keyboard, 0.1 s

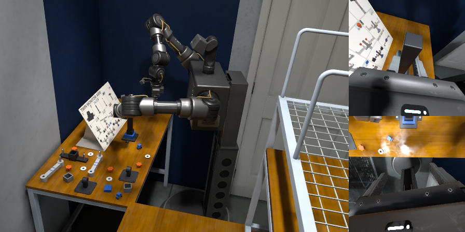R -48 931 1730, 0 100 0, -5 0 100, 110. L -202 1020 1764, 17 50 85, 98 0 -19, 30. Base. Camera 2013, 4 50 86, 100 -7 0

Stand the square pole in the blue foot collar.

L> f1 z11
